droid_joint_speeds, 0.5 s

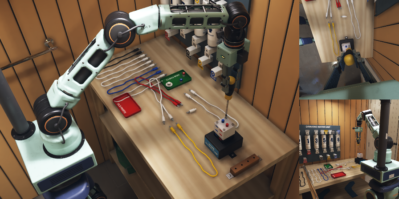R joints 6 43 -22 57 16 83 57, 618 -180 1167, 0 1 -100, 99 14 0, 28. Torso joints 444. Base. Camera -28 -877 2037, 30 64 -70, 86 -50 -9

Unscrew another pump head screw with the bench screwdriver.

[-0.11, 0.03, -0.21, 0.06, 0.15, -0.03, 1.13, 1.00, 0.000, 0.000, 0.000, 0.000]
